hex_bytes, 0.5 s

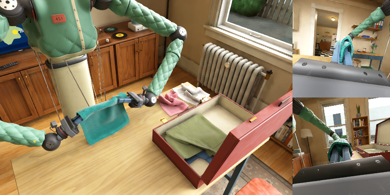R -299 736 778, 74 -40 54, 55 -9 -83, 8. L -138 736 888, -79 -39 -48, -55 9 83, 10. Base. Camera 939, 0 63 78, 100 -1 0

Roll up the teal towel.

81284D80964E7F0BF1EF780C7B58089C57FE418EDA800800800
